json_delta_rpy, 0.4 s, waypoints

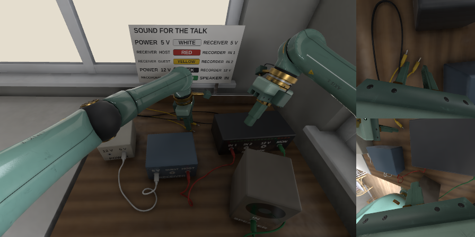R 546 -114 967, -33 32 -89, 45 -77 -45, 0. L 640 73 815, 0 -21 -98, -100 1 0, 33. Base. Head 13 45. Camera 173 18 1311, 69 15 -70, 22 -98 0

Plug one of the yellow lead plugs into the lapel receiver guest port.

{"right": {"position": {"x": 0.0, "y": -0.1, "z": -0.1}}, "left": {"position": {"x": -2.1, "y": 1.6, "z": -4.6}, "rotation": {"roll": 0.1, "pitch": -0.4, "yaw": -1.9}, "grip": 0.28}, "base": {"forward": 0.1, "left": -0.1, "turn_left": 0.0}}
